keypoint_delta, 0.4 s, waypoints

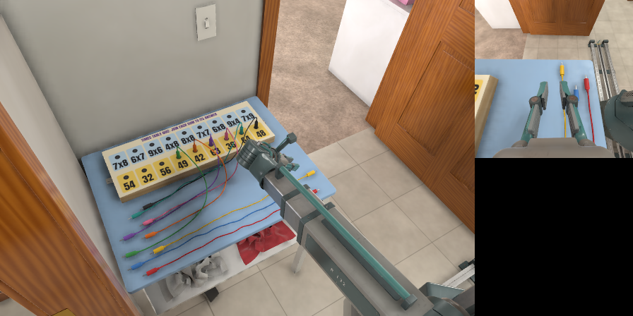R 203 939 738, 63 67 39, 53 0 -85, 21. Base. Camera 1030, 2 78 63, 100 -2 0

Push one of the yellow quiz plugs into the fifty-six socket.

R523551490518479506516479505
